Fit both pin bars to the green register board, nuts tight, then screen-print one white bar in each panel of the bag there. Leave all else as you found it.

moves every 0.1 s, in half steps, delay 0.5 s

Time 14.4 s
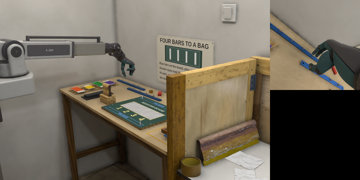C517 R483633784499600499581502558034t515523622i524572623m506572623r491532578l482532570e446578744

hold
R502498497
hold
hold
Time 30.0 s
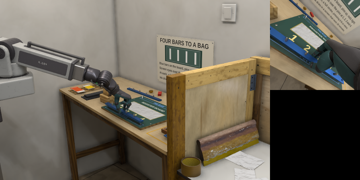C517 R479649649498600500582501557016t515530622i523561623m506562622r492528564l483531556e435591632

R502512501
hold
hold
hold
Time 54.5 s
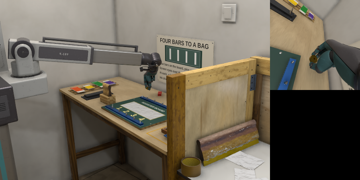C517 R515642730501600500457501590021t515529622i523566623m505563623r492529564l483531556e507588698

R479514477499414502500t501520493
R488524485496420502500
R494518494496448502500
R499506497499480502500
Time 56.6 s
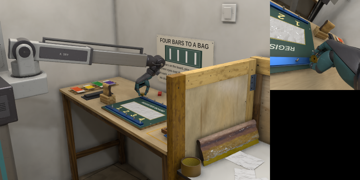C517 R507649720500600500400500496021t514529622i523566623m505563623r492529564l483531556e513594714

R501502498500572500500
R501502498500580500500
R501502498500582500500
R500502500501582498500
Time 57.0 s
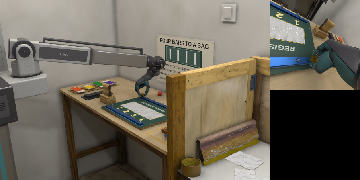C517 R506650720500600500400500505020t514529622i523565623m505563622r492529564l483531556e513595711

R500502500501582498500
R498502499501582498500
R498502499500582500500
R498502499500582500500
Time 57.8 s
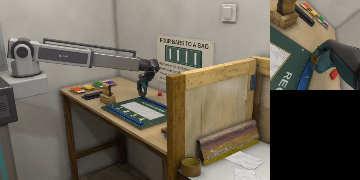C517 R507650720500600500454500589020t513529622i523565623m505563622r492529564l483531556e500594689

R498502499499548497500t506519494m501487495
R498502499499526497500
R498502499500510500500
hold
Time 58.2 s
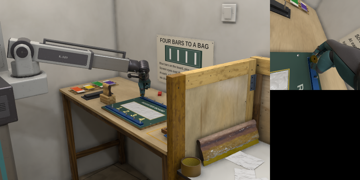C517 R507650720500600500519500598020t512529622i523565623m505563623r492529564l483531556e481594684

hold
R500502500498516499500
R500502500498536499500
R500502500499558502500
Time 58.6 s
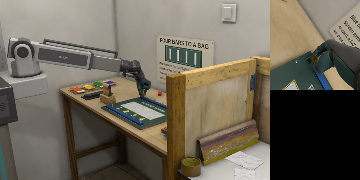C517 R507650720500600500546499589020t513529622i523565623m506564623r492529564l483531556e475594685

R500502500499576502500
R498502499500584500500t505520493
R497502501499584497500
R499502502498584499500
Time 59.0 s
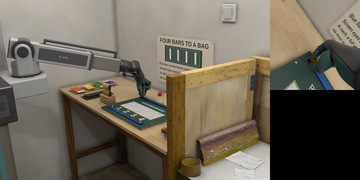C517 R507650720500600500551500586021t513529622i524565623m507563623r492529564l483531556e474593685

R499502502498586499500
R500502500498586499500
R500502500498586499500
R499502502498586499500
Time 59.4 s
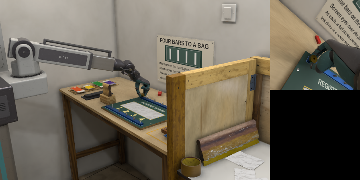C517 R507650719499600500586500551021t514529622i524565623m507563623r492529564l483531556e464593692

R501502503498584499500
R501500503500584500500
R502500501499584502500
R502502501499584502500
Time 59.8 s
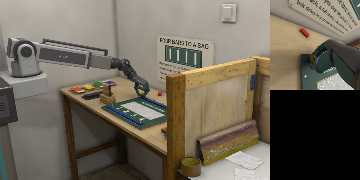C517 R507650719500600501600500492021t515529622i524565623m507563623r492529564l483531556e459593705

R502500501497584501500
R502500501499586502500
R502500501499584502500
R502500501499584502500
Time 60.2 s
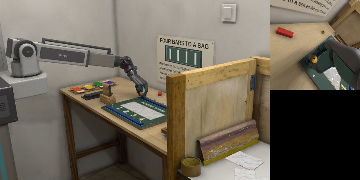C517 R506650719500600501576500436021t515529622i524565623m507563623r492529564l483531556e463594719

R502500501499584502500
R503500499500584500500
R503500499500582500500
R503500499499568502500
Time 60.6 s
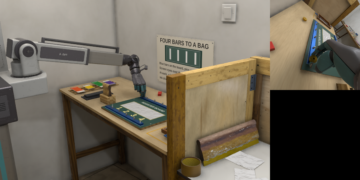C517 R506650720500600501525500403020t516529622i524565623m507563623r492529564l483531556e476594730

R503500499501550503500
R501500498501528503500t502520493m499488494
hold
R502500497500502500500
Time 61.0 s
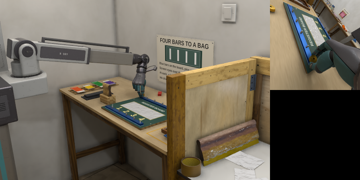C517 R506650720501600500464501407020t516528622i524565623m507563623r492529564l483531556e492595733

hold
R501500498t501515495i499493498m499491496
Rt500505499i500498500m500497499r500500499
R501500498500498500500t501500500i500501500m500501500r500499500l501500500
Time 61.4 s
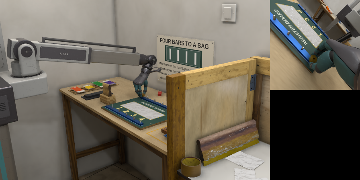C517 R506650720500600500433500426020t516528622i524565623m507562623r492529564l483531556e502595730

Rt501500500r499500500l499500500
R501500498500496500500t501500500i500501500m500501500r500500499l499500500
R503500499500480500500t500499500i500501500m500501500r500501500l500500501
R503500499500460500500t500498500i500503500m500503500l501500500
R500500500500434500500t500494499i500507500m501509500r500500503l501500504
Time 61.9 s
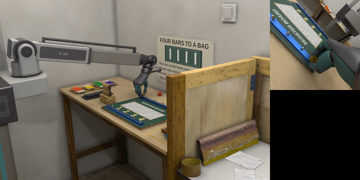C517 R506650720500600500432500426021t515528622i524565623m506562622r492529564l483531556e502595730

R500498500500412500500t500494499i500509500m501512499l500500504
R500498500500402500500t499496500i500506500m500510500r499501510l500500509
R502498501498402499500i500502500m500503500l500500505
R501498498498402499500l500501508
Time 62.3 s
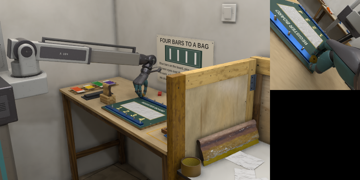C517 R506650720500600500440500420025t516526623i524567623m506565623r492529565l483531556e498595731

R500498500500400500500r500502504
R500498500501400498500r500501502l500500502
R500498500501400498500r500501502l500501502
R501500498501400498500l500501503
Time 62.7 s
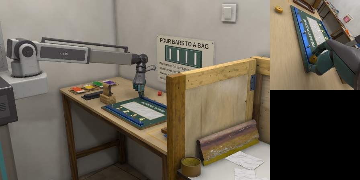C517 R506650720500600501491501400040t516520622i524575623m507576622r492529569l483531561e486594733

R501500498501400498500
R500500500503400499500
R500500500502400501500
R501500498503402499500l500500501
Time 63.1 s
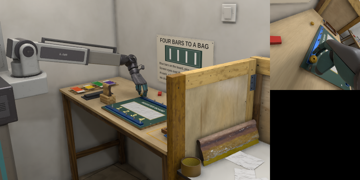C517 R506650720499600500559500420040t515520622i524575623m507575623r492531577l483531568e468594725

R501500498503408499500
R503500499503410499500
R503500499503410499500
R503498499503406502500
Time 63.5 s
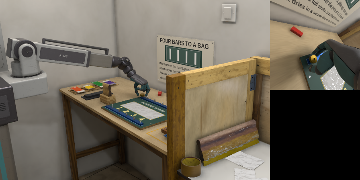C517 R506650720499600499599501490040t515520622i524575623m507575623r491532579l482532570e459593704

R503498499503404502500
R504498500503402502500
R502500501503400502500
R502500501503400502500
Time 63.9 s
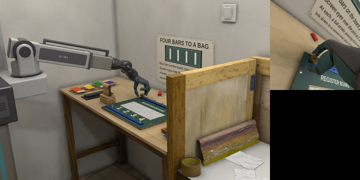C517 R506650720500600498584501554040t515520622i524575623m507575623r491532579l482532570e465593691

R502500501501400503500
R503498499501400503500
R502498501501400503500
R502500501500400504500
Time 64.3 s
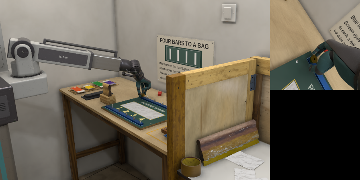C517 R506649720501600499528501596040t515520622i524575623m507575623r491532579l482532570e482593684

R502500501500400504500
R503498499499402502500
R502498501499400502500
R502498501498412503500
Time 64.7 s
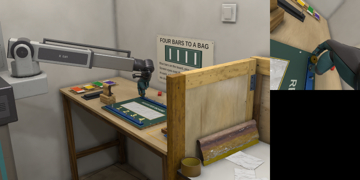C517 R506649720502600500465501594040t515520622i524575623m507575623r491532579l482532570e496594687

R502498501498434503500
R502498501499458502500
R500500500499482502500
hold
